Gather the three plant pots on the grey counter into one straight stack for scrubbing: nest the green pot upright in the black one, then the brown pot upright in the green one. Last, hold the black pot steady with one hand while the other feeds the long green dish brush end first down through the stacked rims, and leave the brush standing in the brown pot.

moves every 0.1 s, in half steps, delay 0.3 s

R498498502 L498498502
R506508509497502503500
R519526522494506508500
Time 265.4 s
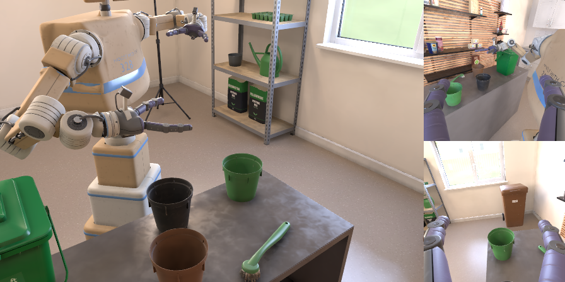C527 R474581450582507557556516418126t500426646i500574647e375594443 L475557588484507402402487515126t500575646i500426647e450556705

R537544537489510513500
R550562546484514518500
R557572553480514521500
R560578556479516523500
R560576558479516523500
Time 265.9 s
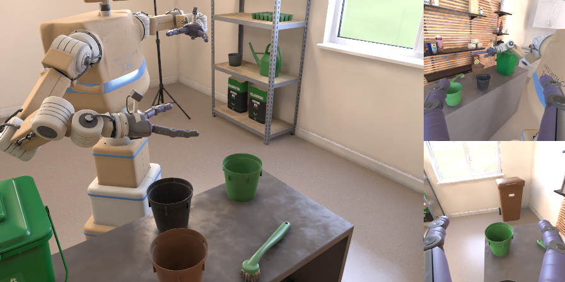C527 R481591456584518551549515414126t500426646i500574647e377597444 L475557588484507402402487515126t500575646i500426647e450556705

R560576558479516523500
R560578556479516523500
R560578556479516523500
R552568550482514520500
R542552540485512516500
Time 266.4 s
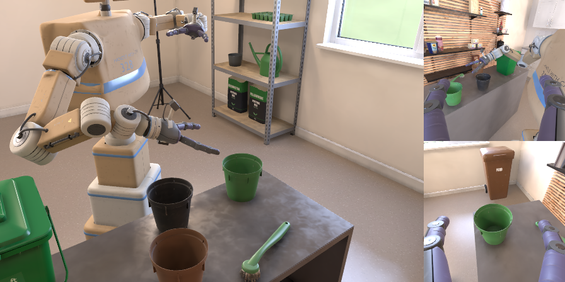C527 R497612470584543534535506407126t500426646i500574647e388600445 L475557588484507402402487515126t500575646i500426647e450556705

R524530523490508510500
R509512512
hold
hold
hold
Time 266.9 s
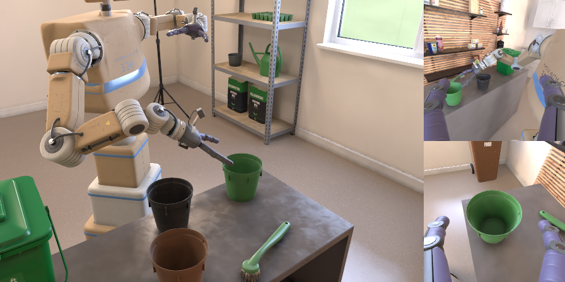C527 R507624478580556522527500404126t500426646i500574647e402605449 L475557588484507402402487515126t500575646i500426647e450556705

hold
hold
R496496499
hold
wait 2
R511512504
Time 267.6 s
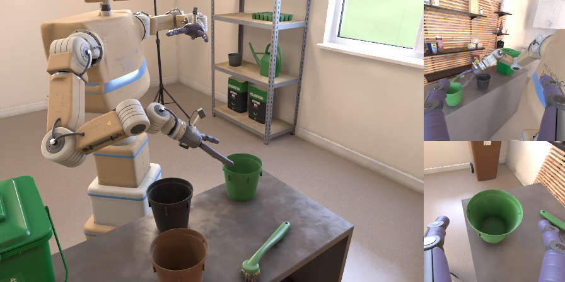C527 R507624478580556522527500404126t500426646i500574647e402605448 L475557588484507402402487515126t500575646i500426647e450556705

R524528507
R537542510
R544548513500500500500
R542548513
R538542512
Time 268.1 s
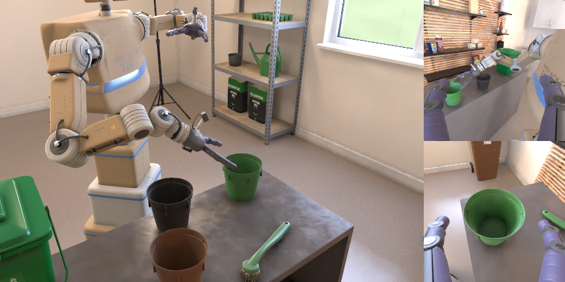C527 R511629479580556522527500404126t500426646i500574647e404608452 L475557588484507402402487515126t500575646i500426647e450556705

R531534509
R524526507
R513514503
R502502502
R498498500
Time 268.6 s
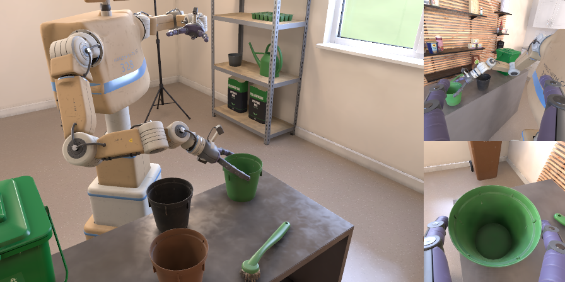C527 R521640482580556522527500404126t500426646i500574647e411612459 L475557588484507402402487515126t500575646i500426647e450556705

hold
Rt500505500
hold
Rt500505500
Rt500504500
hold
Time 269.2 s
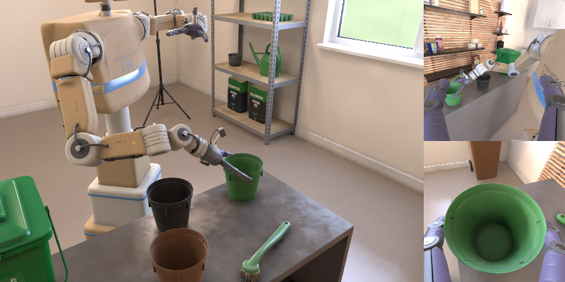C527 R522641483580556522527500404126t500429646i500574646e411613460 L475557588484507402402487515126t500575646i500426647e450556705

Rt500500501i500497501
Rt500503501i500491503
Rt500507502i500485504
R498492500t500509502i500486504
R498470498t500510502
R497442497502500500500
R492412494502498500500
R485392489500496500500t500508502
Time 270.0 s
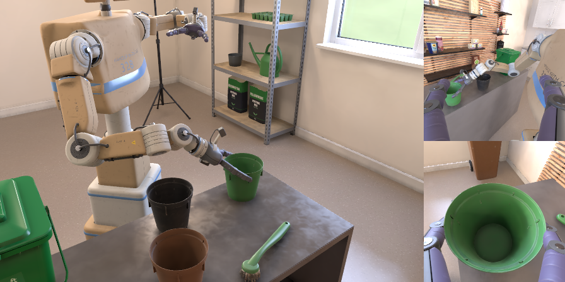C527 R522639483580556522527500404120t500433647i500569648e411612459 L475557588484507402402487515126t500575646i500426647e450556705

R461398474500494500500
R439414457500492500500
R417434443500490500500
R408452437500490500500t500510502
R403462436500492500500
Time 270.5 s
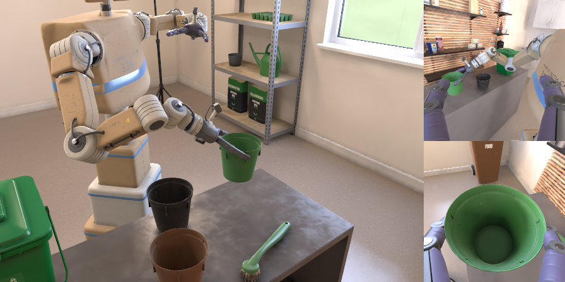C527 R515616477579555525530500405120t500433647i500569648e413602449 L475557588484507402402487515126t500575646i500426647e450556705

R401466434500492502500e401452463
R403470436500492502500e404454475 L498498500
R401476434500492500500e407462488
R401486434500492500500e408470501
R403494436500492500500e415468505
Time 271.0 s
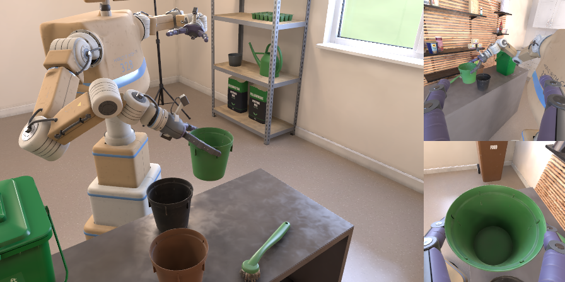C527 R491607461577556530536500407120t500433647i500569648e390591438 L475557588484507402402487515126t500575646i500426647e450556705

R418500445500492500500e430468506
R439502458e448468504
R468500477e471478500
hold
hold
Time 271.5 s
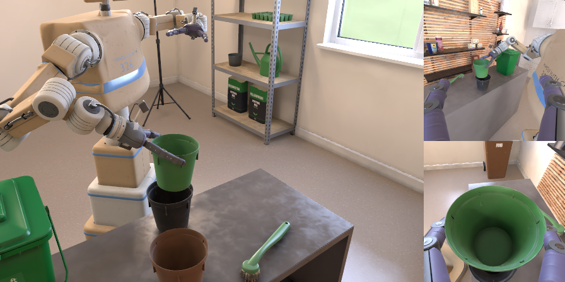C527 R470606446575555535542501409120t500433647i500569648e370584439 L475557588484507402402487515126t500575646i500426647e450556705

hold
R497496503
hold
R496510501
R494532501
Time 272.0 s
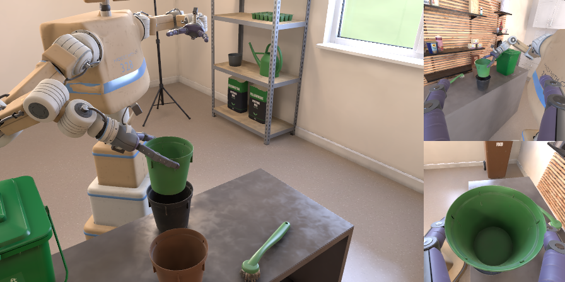C527 R469606445575556535542501409120t500433647i500569648e369583439 L475557588484507402402487515126t500575646i500426647e451556705

R492554502
R492570500
R492574500
R492568502
R494554501
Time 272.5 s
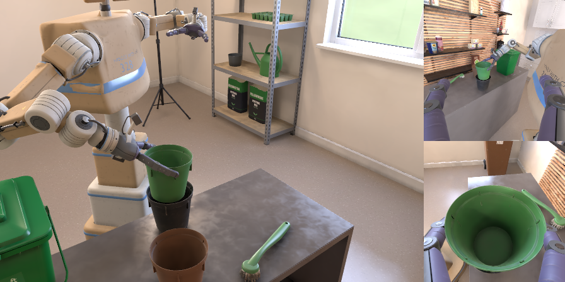C527 R468617444575556535542501409120t500433647i500569648e367587442 L475557588484507402402487515126t500575646i500426647e450556705

R496542501
R498526500
hold
R497500503
hold
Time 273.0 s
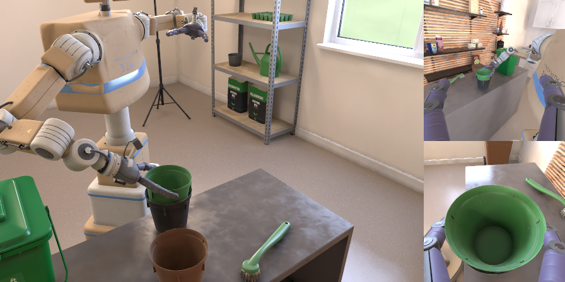C527 R467630444575555535542501409120t500433647i500569648e366591444 L475557588484507402402487515126t500575646i500426647e450556705

hold
hold
hold
R499496504
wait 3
Rt500505501i500495501
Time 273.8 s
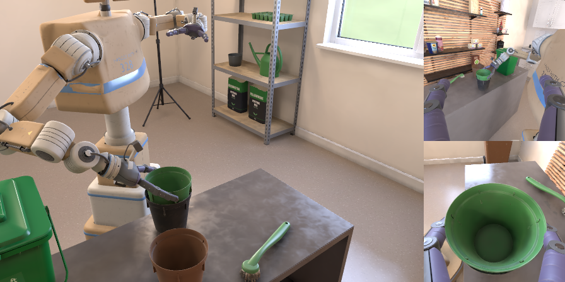C527 R467631445575556535542501409119t500433647i500569648e366591445 L475557588484507402402487515126t500575646i500426647e451556705

Rt500501500i500500501
Rt500498500i500501500
Rt500497500
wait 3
Rt500500501i500499501
hold
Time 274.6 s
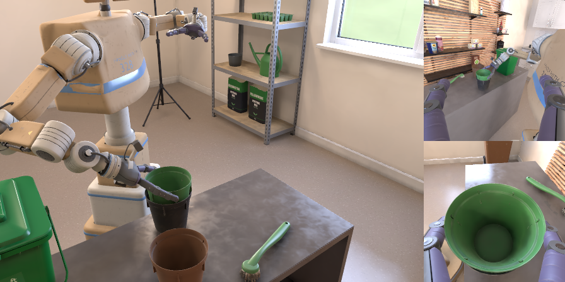C527 R467631445575556535542501409126t500429647i500572647e366591445 L475557588484507402402487515126t500575646i500426647e451556705

hold
R489488496
R471472488
R456456477500502500500i500498501
R449448466500510500500t500497500i500501500
R462450461500520500500t500497499i500502499
R487462460500532498500i500503499
